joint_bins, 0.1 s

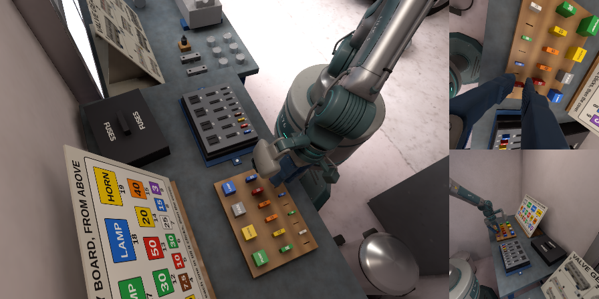R joints -44 6 126 -14 36 137, 371 281 929, 26 4 -97, 96 13 26, 18. Torso joints 64. Camera 602 475 1524, -19 -45 -88, -96 26 7

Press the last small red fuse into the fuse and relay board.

136 123 131 131 129 117 38 128
